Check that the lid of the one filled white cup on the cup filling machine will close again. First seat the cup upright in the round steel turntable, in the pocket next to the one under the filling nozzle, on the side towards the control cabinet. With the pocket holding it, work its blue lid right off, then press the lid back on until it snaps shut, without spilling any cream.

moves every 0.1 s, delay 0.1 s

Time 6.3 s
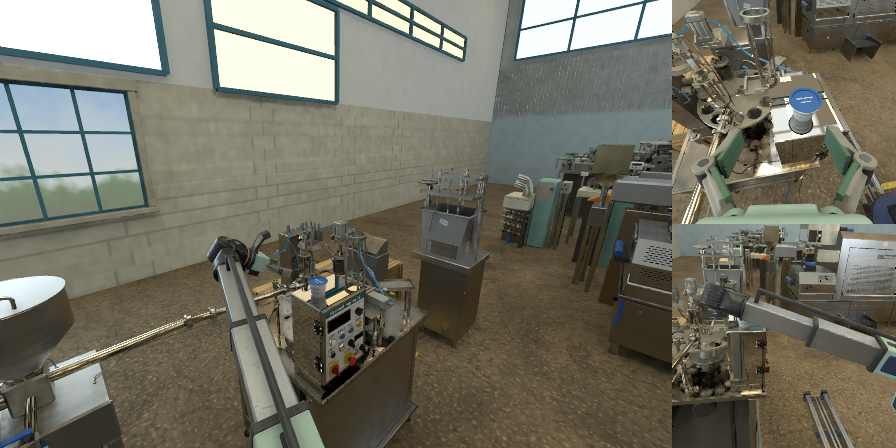C517 R450612482570549552560500420096e423590432

R534505507508506487500
R539506507510506485500
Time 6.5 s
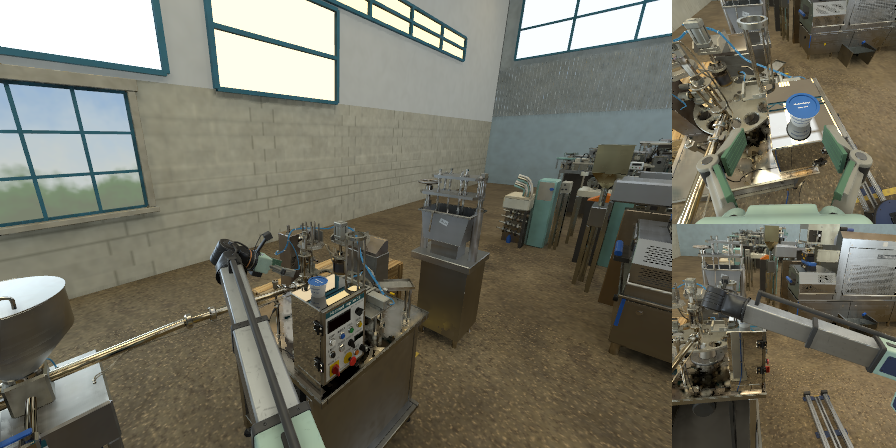C517 R454612483573545552558499419092e424593432

R541507508510507484500
R541510508510507484500
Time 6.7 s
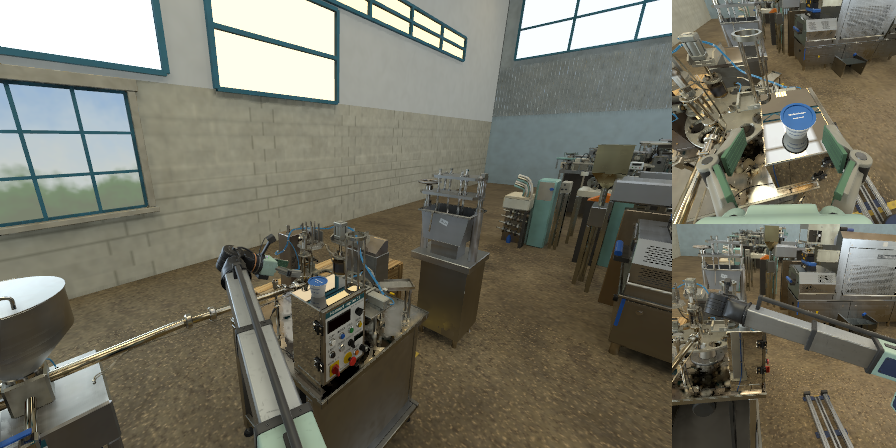C517 R460613484578536551555499417092e427598434

R538514509510507484500
R534517509509506485500
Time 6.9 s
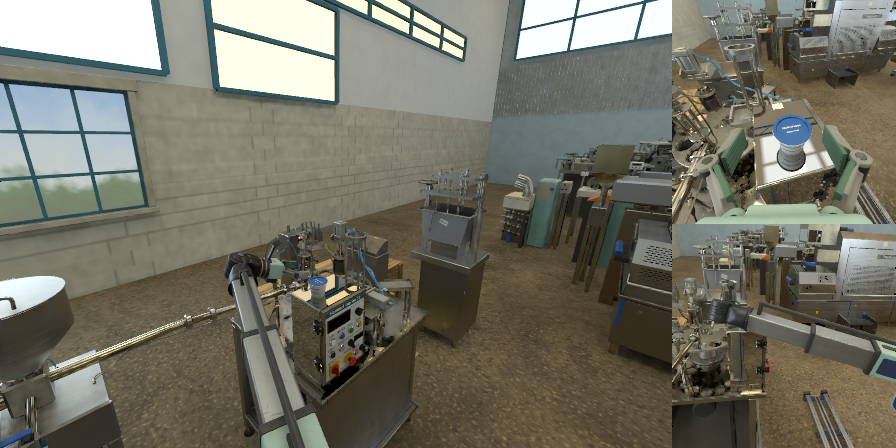C517 R467615486583526550552499414092e431605435

R529518509509506486500
R521516507507504489500
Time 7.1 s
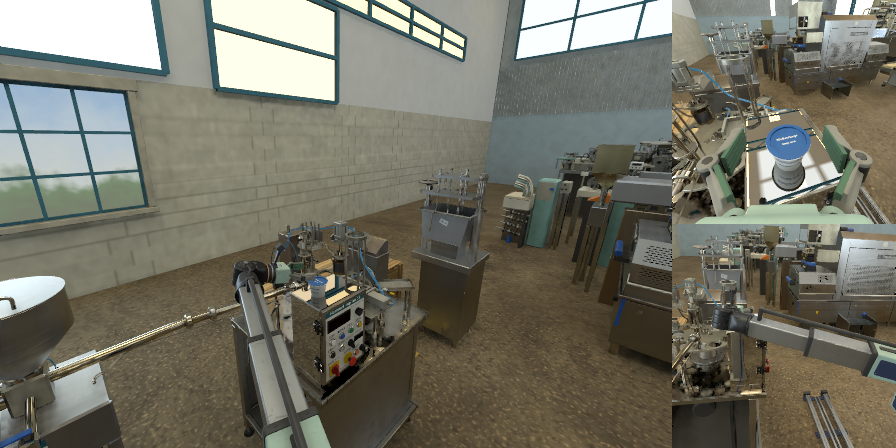C517 R473617487587516548548499412092e434612438

R514513506505503492500
R508508503
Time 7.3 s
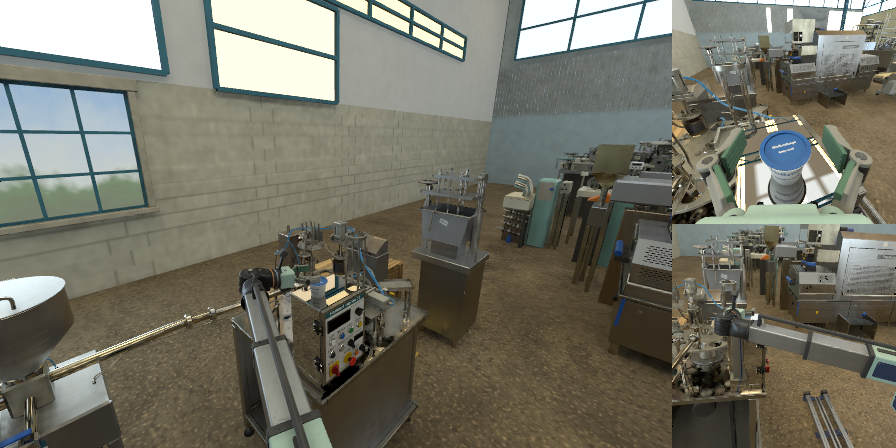C517 R477620489589507546546500411092e437619440

hold
hold
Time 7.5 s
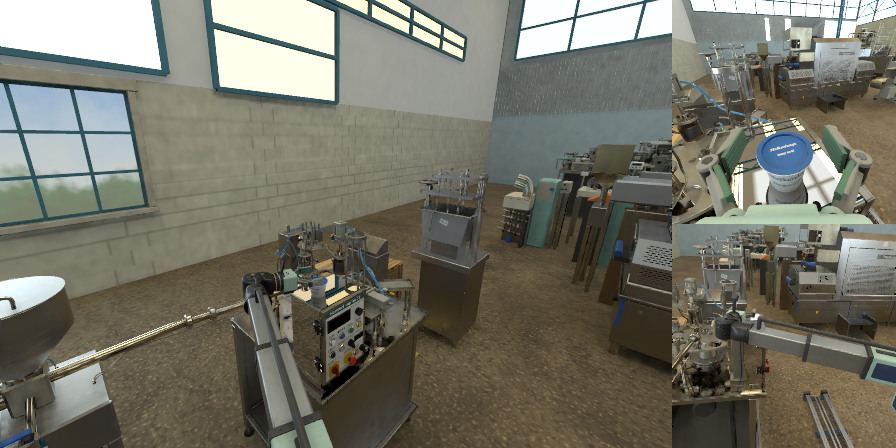C517 R479622489589503545545500411092e438622441

hold
hold
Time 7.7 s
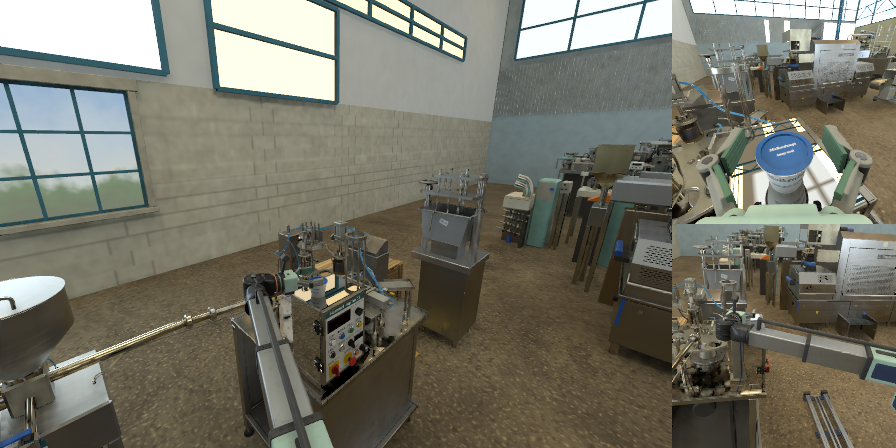C517 R479622489589503545545500410092e438623441

R500505500500500500492
R500509501
R500511501
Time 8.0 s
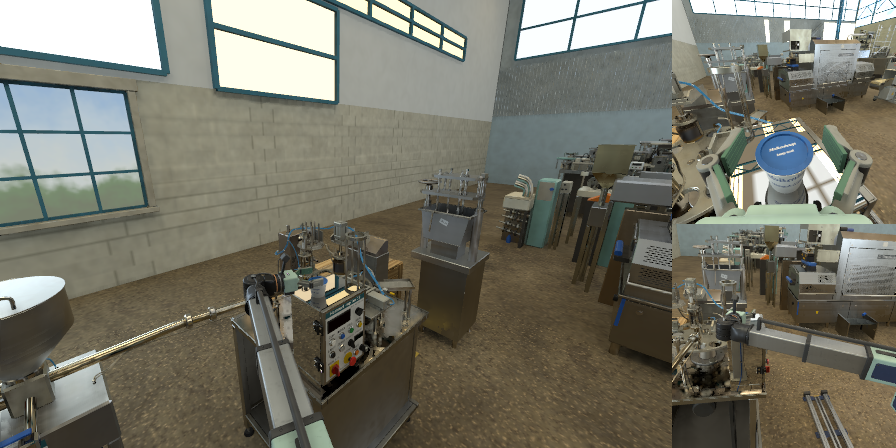C517 R479623489589503545545500410092e438623441

R500509501
R500506500
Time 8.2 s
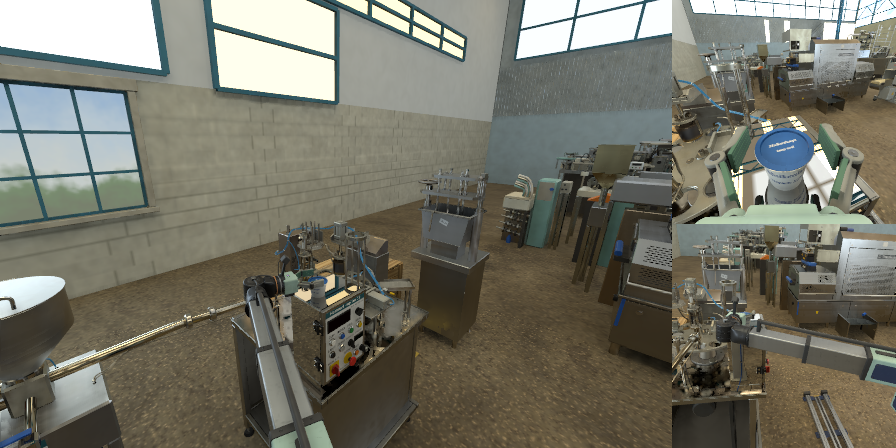C517 R479625489589503545545500410084e438625441

hold
hold
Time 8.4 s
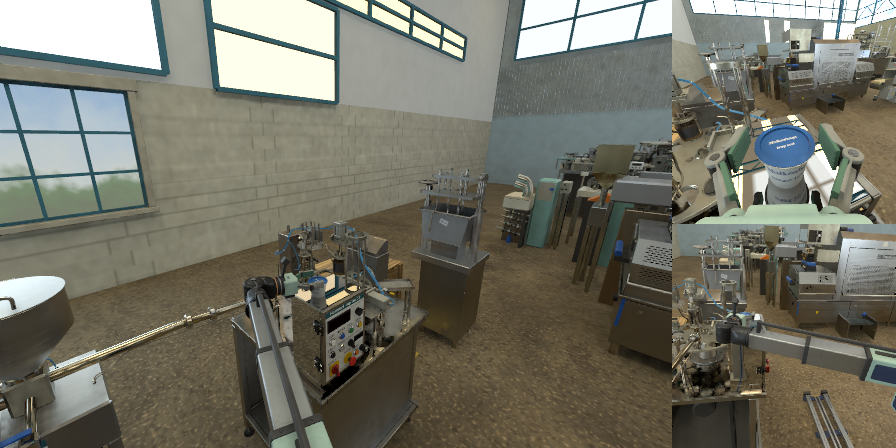C517 R479626490589503545545500410084e438626441

hold
hold
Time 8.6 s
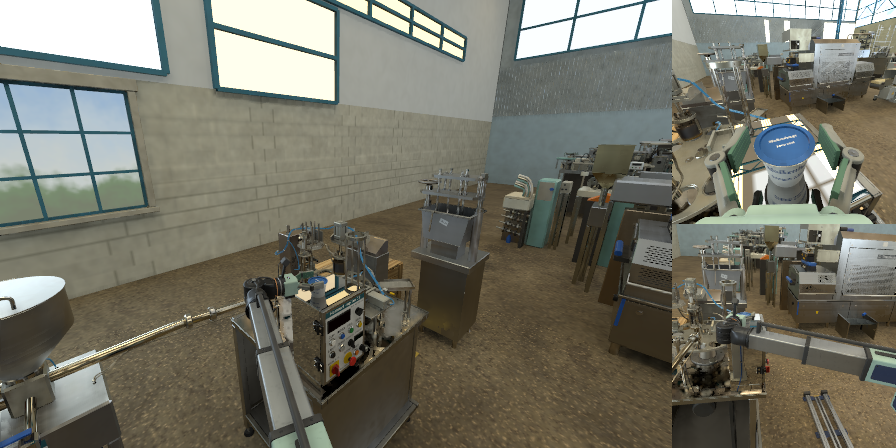C517 R479626489589503545545500410084e438626441

R500500500500500500480
hold
hold
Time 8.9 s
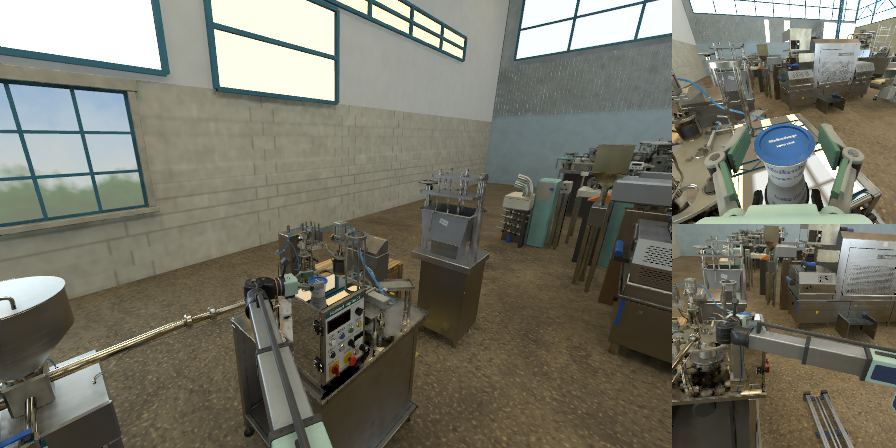C517 R479626489589503545545500410084e438626441

hold
hold
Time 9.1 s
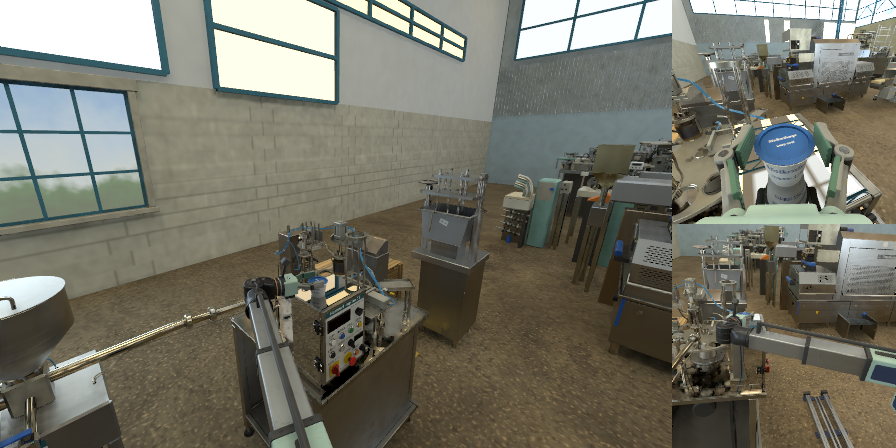C517 R479626489589503545545500410073e438626441

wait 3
R500499500
R500497500
R500494500
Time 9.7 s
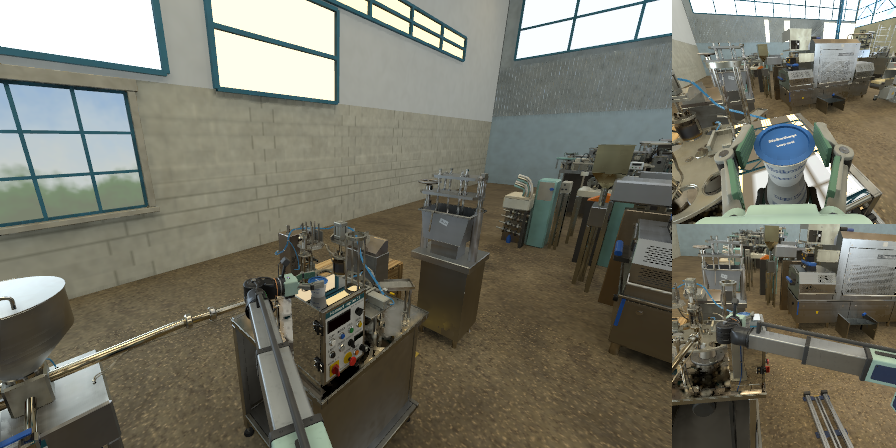C517 R479626489589503545545500410073e438626441

R500491500
R500489500
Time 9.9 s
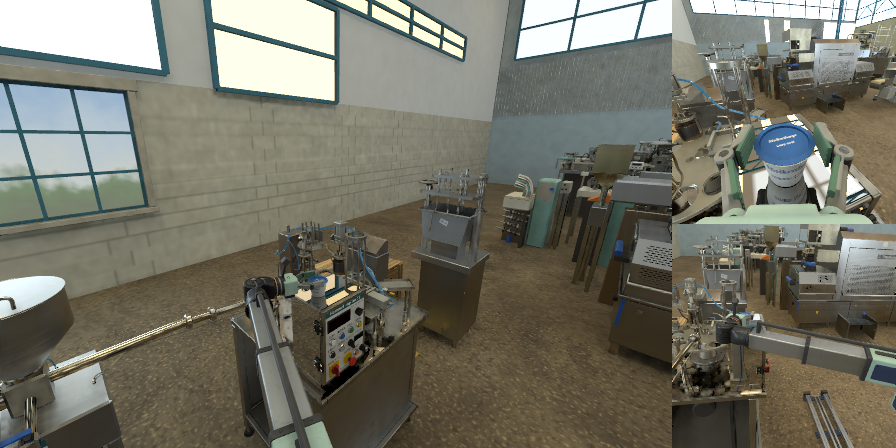C517 R479625489589503545545500410073e438625441

R500488500
R500489500
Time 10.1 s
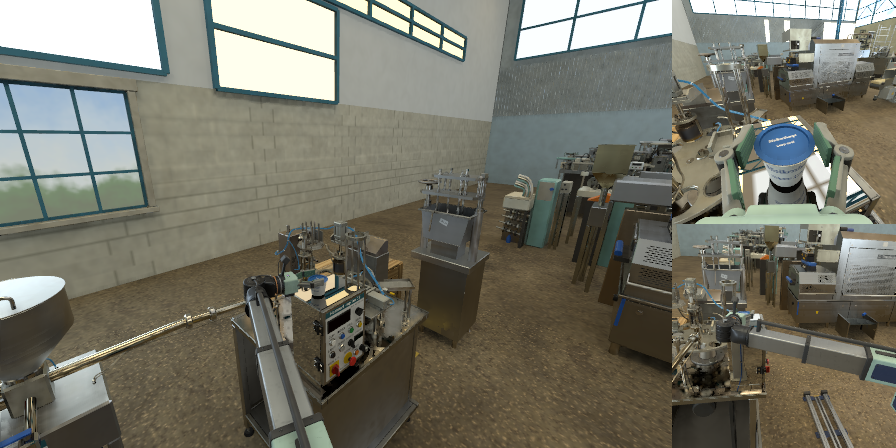C517 R479624489589503545545500410073e438624441

hold
hold
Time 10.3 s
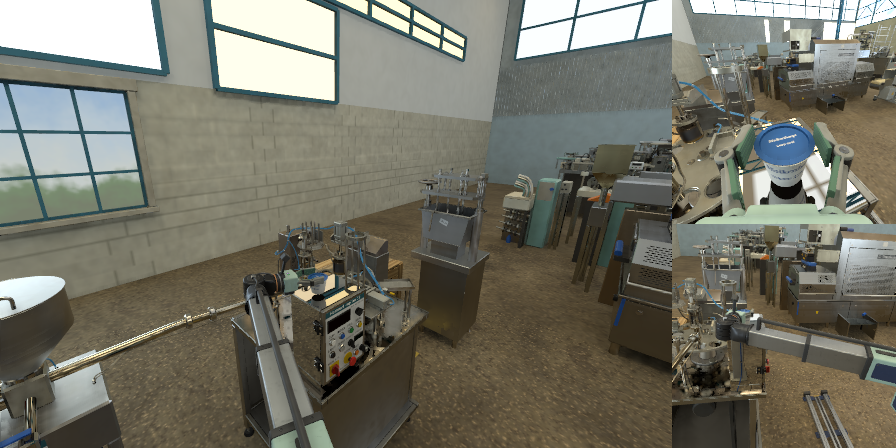C517 R479622490589503545545500410073e438622441

hold
hold
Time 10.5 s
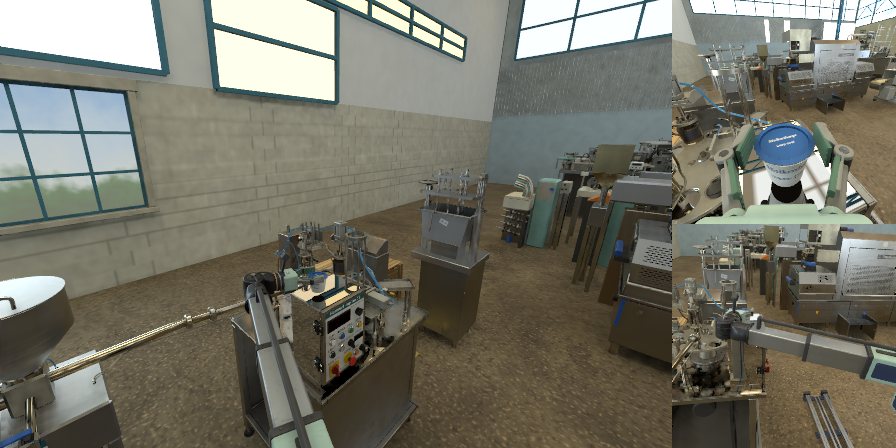C517 R479621490589503545545500410073e438622441

R500500505
R500500512500499500500
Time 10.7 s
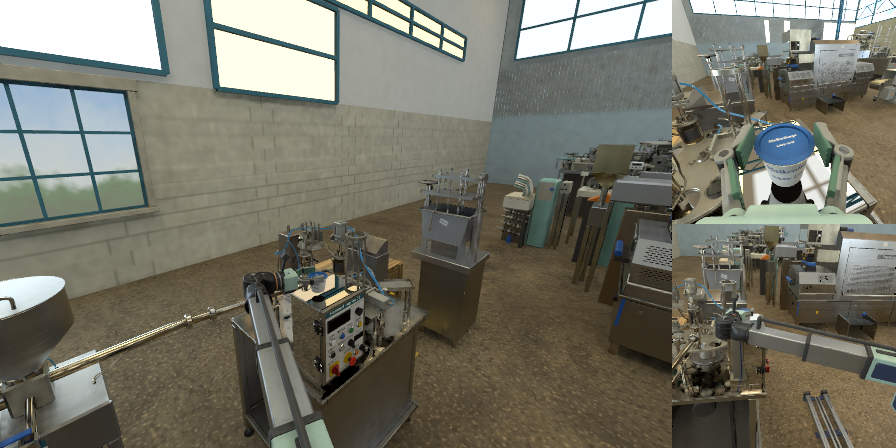C517 R479621490589503545545500410073e438622441

R499500521500497500500
R499500529500496500500
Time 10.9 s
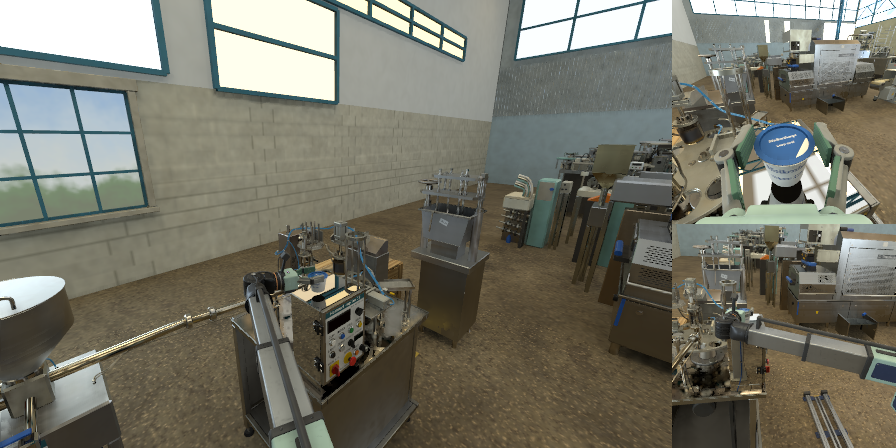C517 R479621491589503545545500411073e438622442

R499499538500495500500
R499499547500494500500
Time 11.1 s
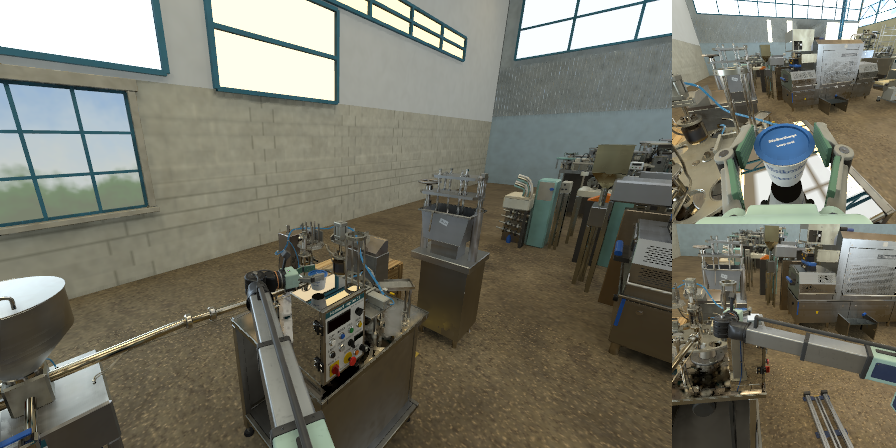C517 R479621495588503547547500412073e438622445

R499500554500493500500
R498500558500492500500
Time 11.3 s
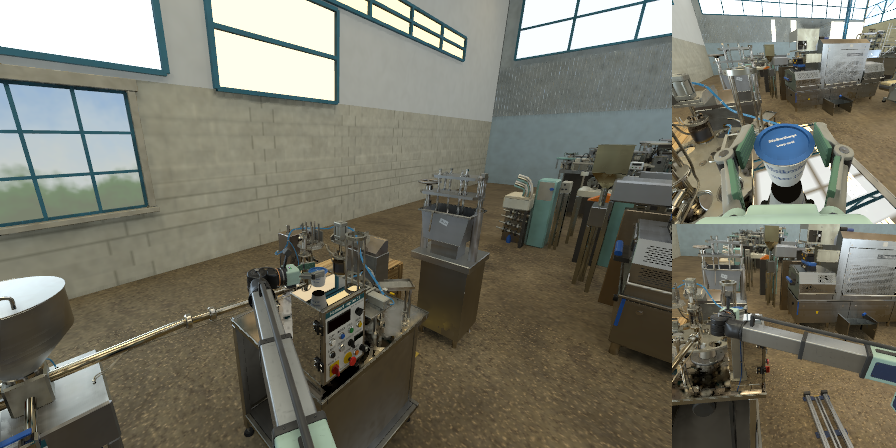C517 R479621502587503549549500413073e439621451

R497500560500492500500
R497499561500492500500
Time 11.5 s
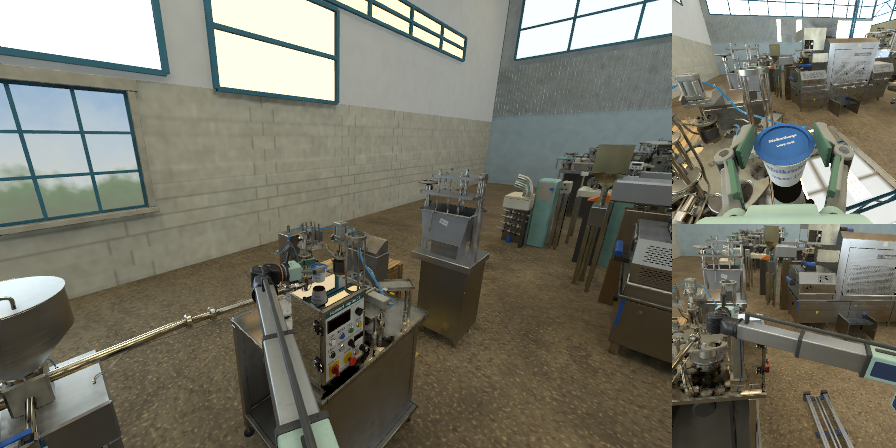C517 R479621511585503553553500415073e439621458

R498500561500492499500
R498503560500492499500
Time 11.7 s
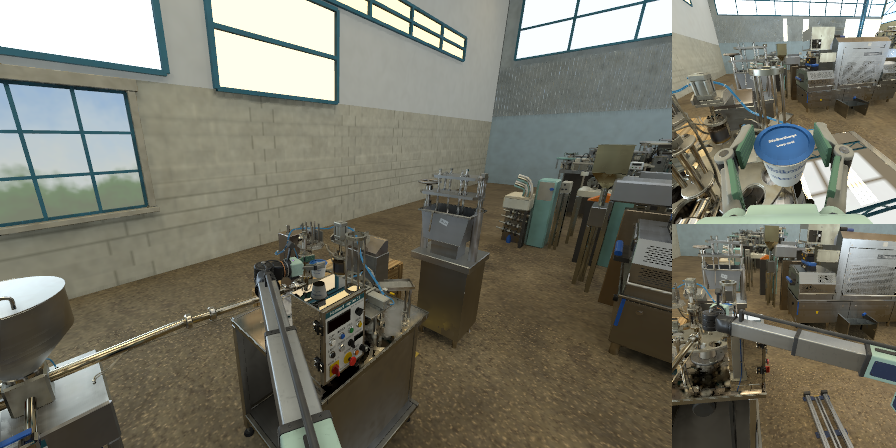C517 R478621521583503556556500417073e440621466

R498515554500493500500
R498528545
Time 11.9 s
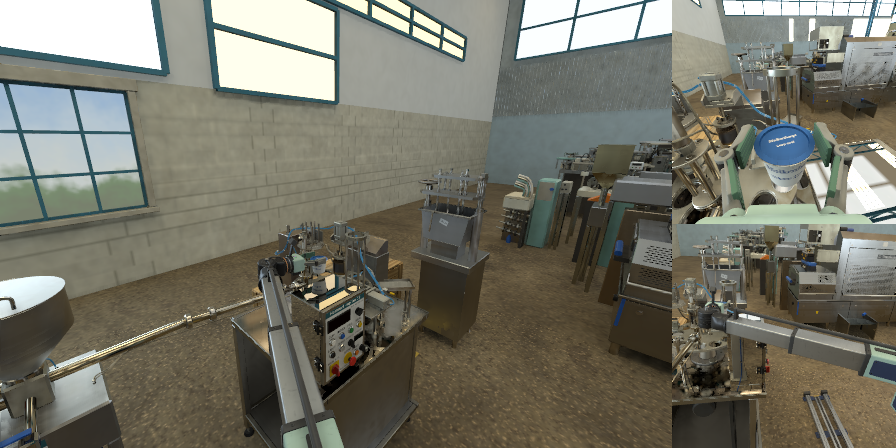C517 R478621531580503560560500420073e440622474

R500543529
R500553516
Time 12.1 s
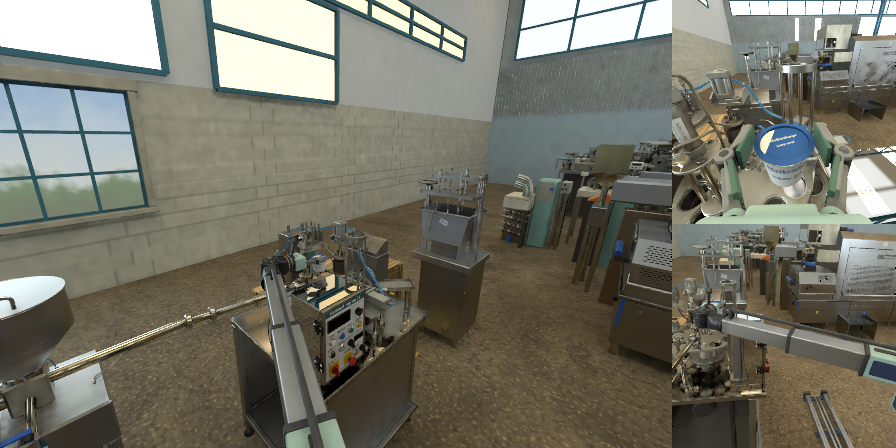C517 R478625540578503562562500422073e441625481

R500558505
R500560501
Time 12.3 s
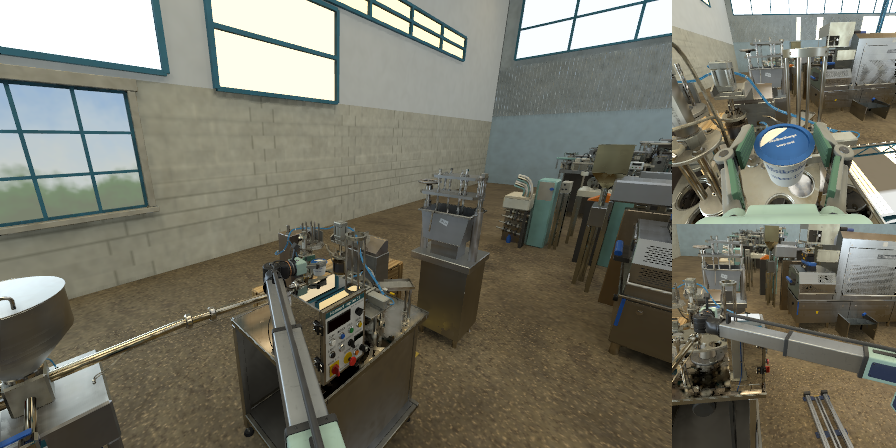C517 R478633543578503563563500422073e441632484

R500561501
R501560501
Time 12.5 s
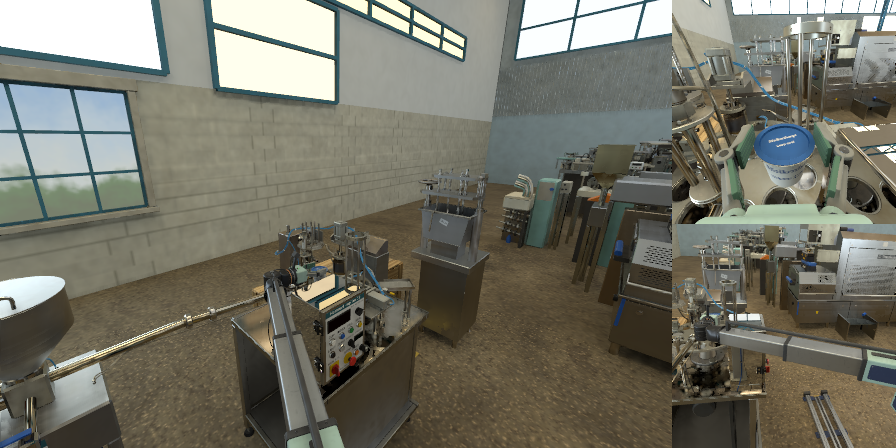C517 R478643544578503563563500422073e441641484

R502555503
R503549505
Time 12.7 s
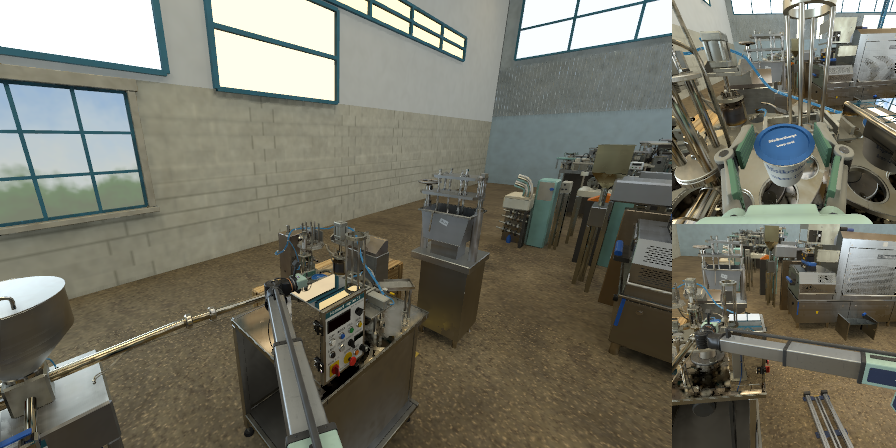C517 R478653544578503563563500422073e441650484

R503541507
R503533507
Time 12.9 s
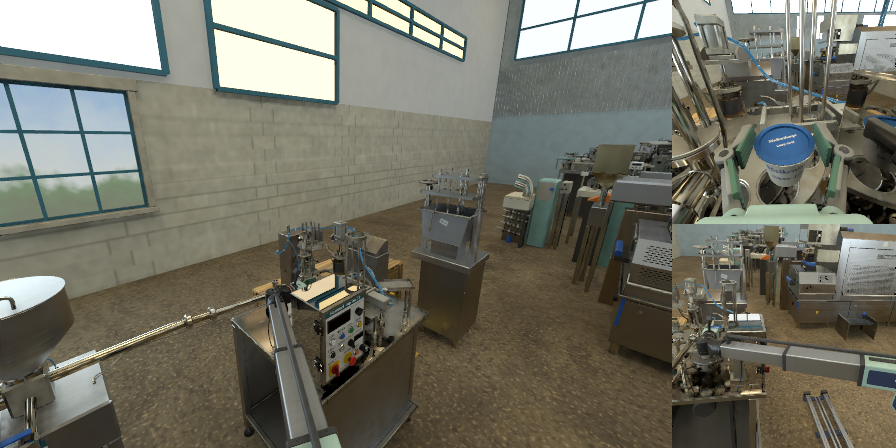C517 R478662544578503563563500422073e442658485

R503524505
R502516504
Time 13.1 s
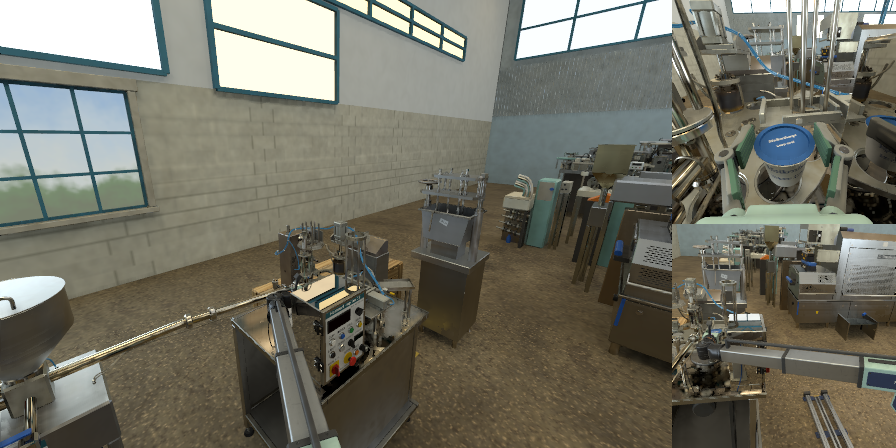C517 R479668546578503563563500422073e442663486

hold
hold
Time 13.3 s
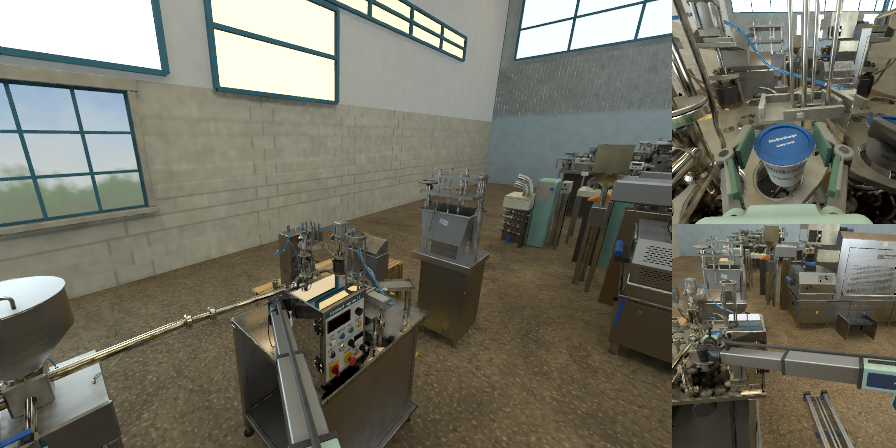C517 R479671546578503563563500422073e442666487

R500501500
hold
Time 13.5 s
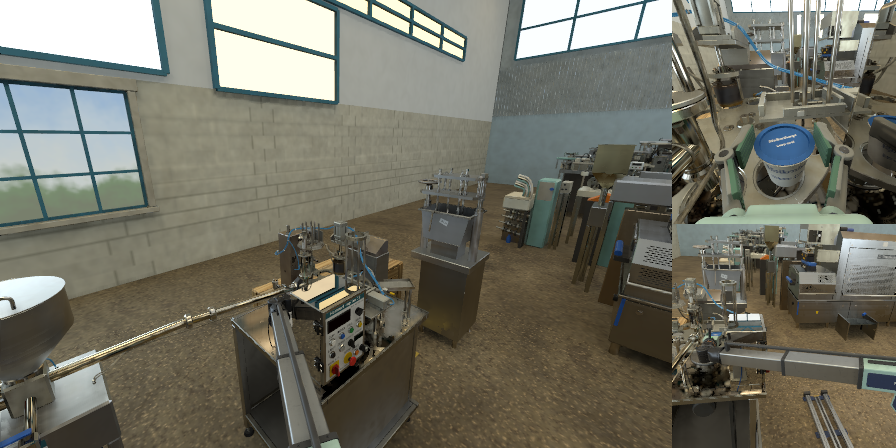C517 R479672547578503563563500422073e442667487

hold
R500503501
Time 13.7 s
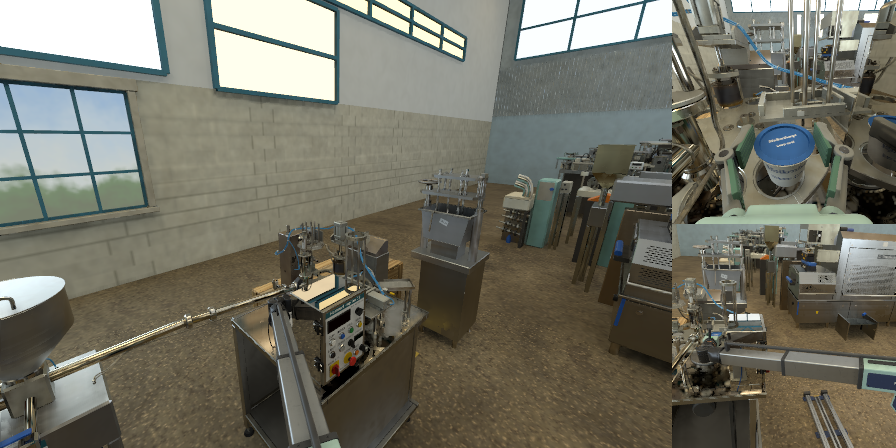C517 R479672547578503563563500422073e442667487

R501506503
R500513504
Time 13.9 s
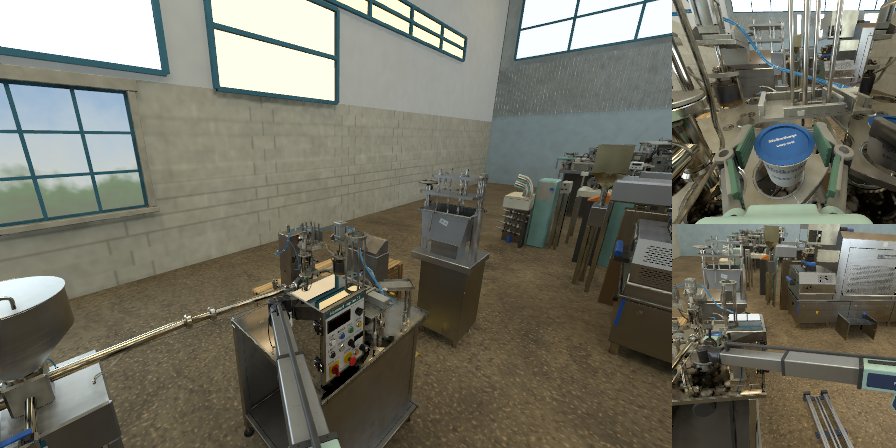C517 R479672547578503563563500422073e442667487

R499518505
R498523504
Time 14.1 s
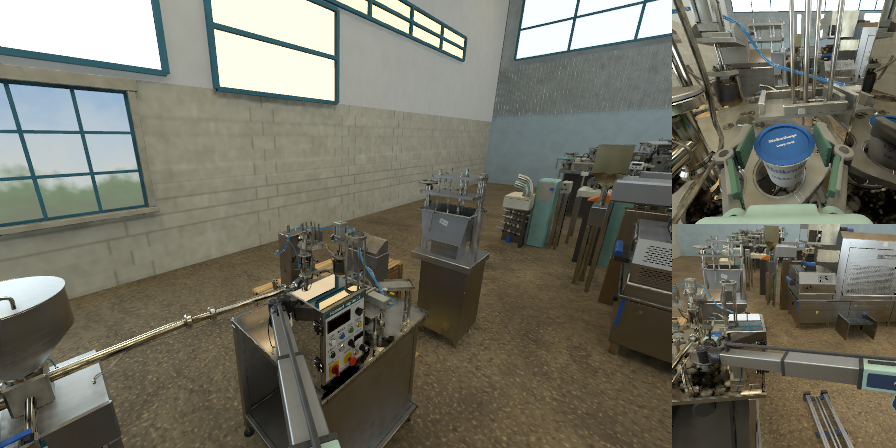C517 R479674547578503563563500422073e443668488

R498524504
R498523504
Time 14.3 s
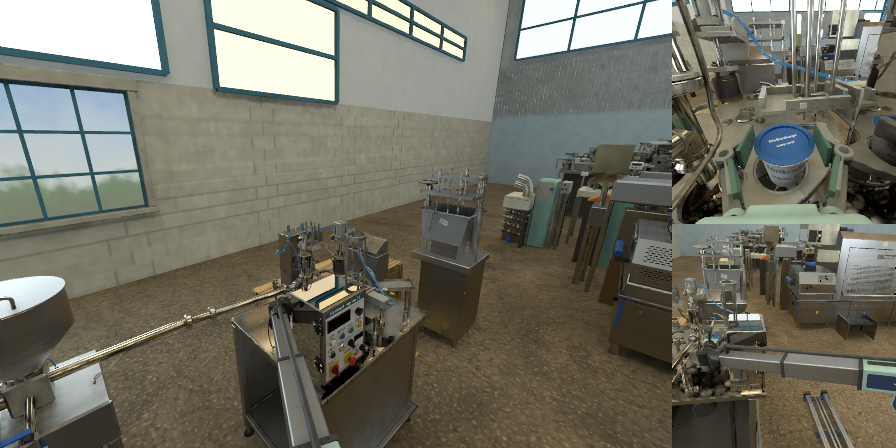C517 R479677548578503563563500422073e442672489

R498521503
R498517502
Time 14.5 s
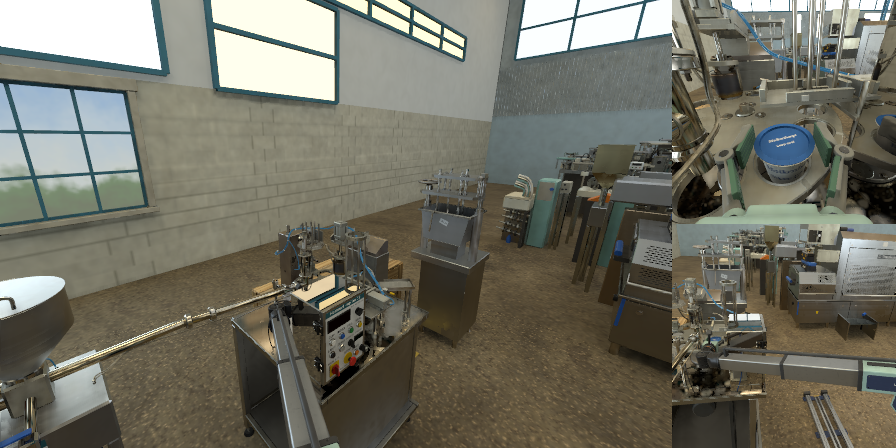C517 R479681549578503563563500422073e442675490

R499512501
R500508500
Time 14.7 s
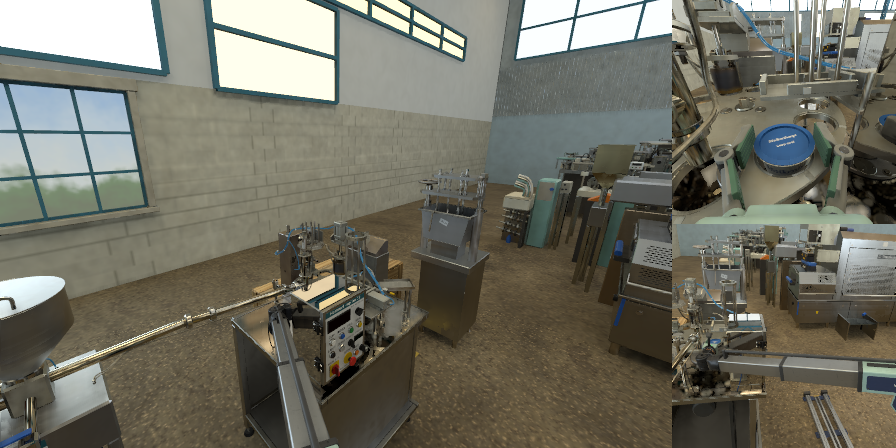C517 R478685549578503563563500422073e442678490

R500506500
R500504500
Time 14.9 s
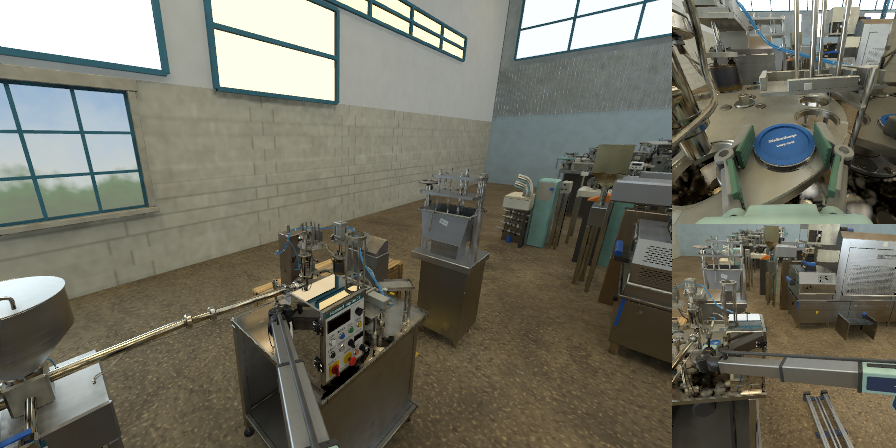C517 R478686549578503563563500422073e441680490

hold
R500501500
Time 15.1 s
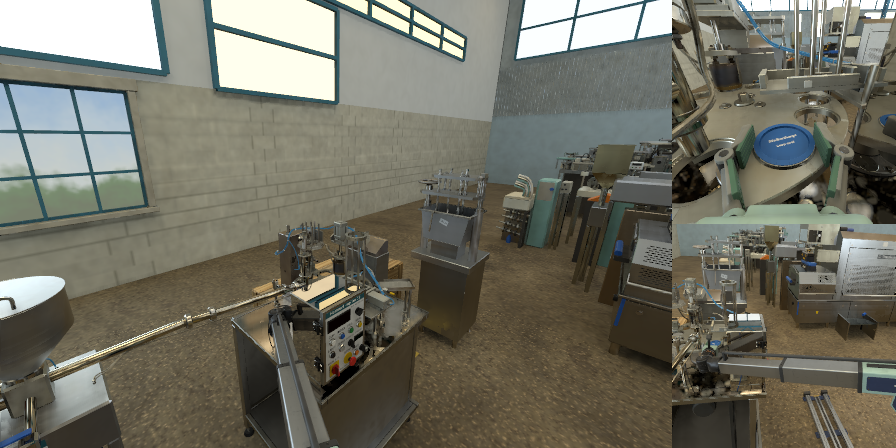C517 R478687549578503563563500422073e441681490

hold
hold
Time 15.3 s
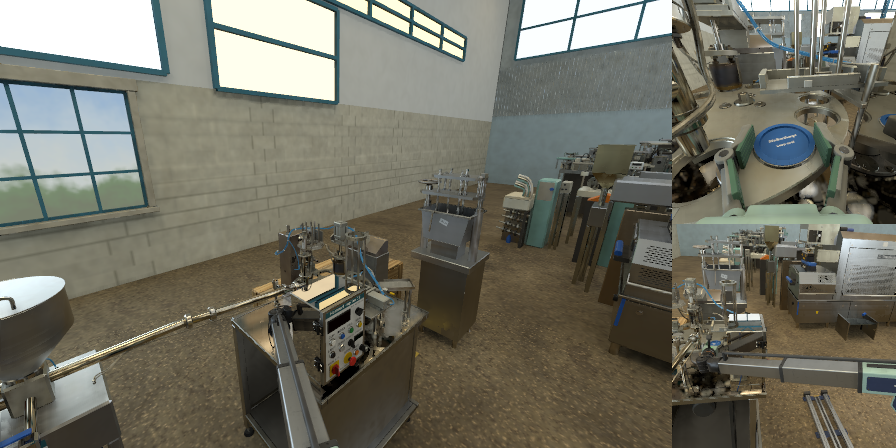C517 R478687550578503563563500422073e441681490

hold
R500502500
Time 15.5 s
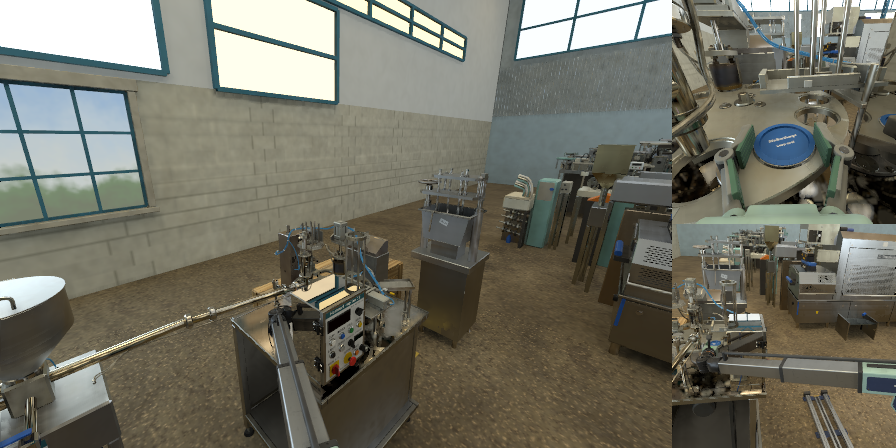C517 R478687550578503563563500422073e441681490

R500504500
R500505500500500500500
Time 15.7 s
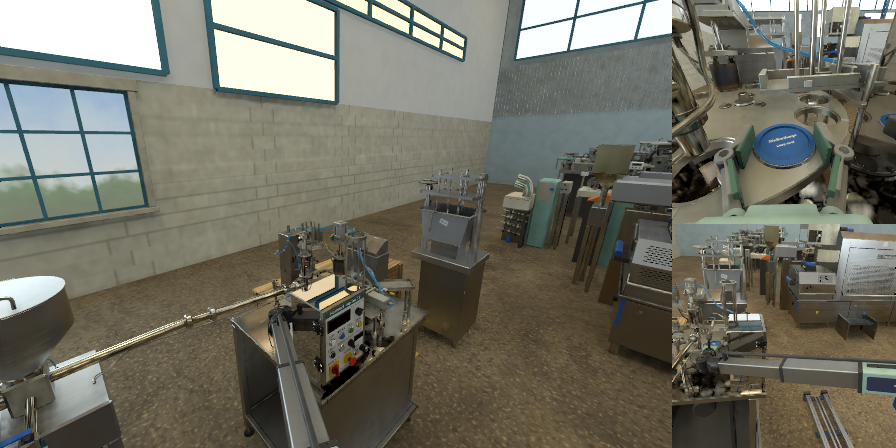C517 R478687550578503563563500422073e441681491

R500500500
hold
